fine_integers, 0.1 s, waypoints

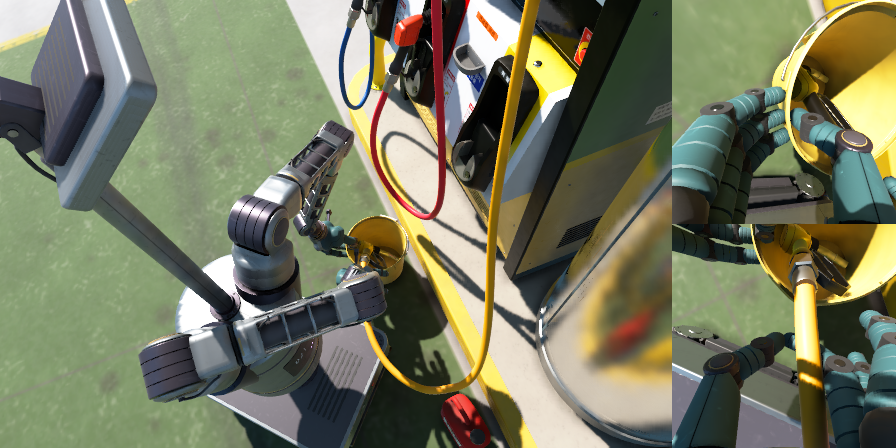R 97 410 315, -23 27 -94, 92 38 -11, 0, tips 0 -12 231, 37 124 232, 0 9 235, -37 124 232. L -37 567 247, 26 26 -93, 91 27 33, 1, tips 0 22 232, 37 -10 233, 0 -8 234, -37 1 232. Camera 612 -152 2184, -33 36 -87, 89 43 -16
9733,40989,31475,-15806,-23034,-1356,0,0,-1192,23082,3685,12398,23201,0,906,23507,-3685,12387,23223,-3684,56699,24716,17809,24557,5735,126,0,2206,23153,3685,-957,23334,0,-750,23382,-3685,61,23173

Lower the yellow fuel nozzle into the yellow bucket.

9710,40994,31529,-15814,-23033,-1367,0,0,883,22045,3685,12379,23176,0,-2701,21499,-3685,12457,23239,-3825,56685,24710,17970,24424,5780,0,0,924,22631,3685,-34,22934,0,-459,23288,-3685,233,23060
